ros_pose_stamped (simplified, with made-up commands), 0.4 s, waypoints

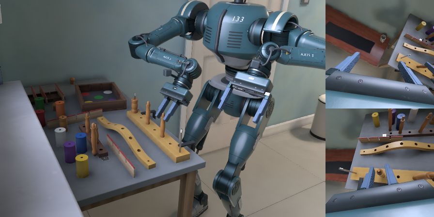R 505 29 108, 70 -2 -72, -3 -100 -1, 29. L 462 297 203, 63 -1 -78, -1 -100 0, 110. Base. Camera 1257 698 586, -68 -61 -41, -68 73 5
right_pose: {position: {x: 0.5049, y: 0.0292, z: 0.1076}, orientation: {x: 0.927, y: -0.015, z: 0.375, w: 0.003}}
right_gripper: {position: 0.0293}
left_pose: {position: {x: 0.4620, y: 0.2966, z: 0.2027}, orientation: {x: 0.942, y: -0.007, z: 0.335, w: 0.001}}
left_gripper: {position: 0.1100}
base: {forward: 0.0000, left: 0.0000, turn_left: 0.000}

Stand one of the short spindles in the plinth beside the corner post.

right_pose: {position: {x: 0.5177, y: -0.0004, z: 0.1835}, orientation: {x: 0.927, y: -0.015, z: 0.375, w: 0.003}}
left_pose: {position: {x: 0.4618, y: 0.2966, z: 0.2026}, orientation: {x: 0.942, y: -0.007, z: 0.335, w: 0.001}}
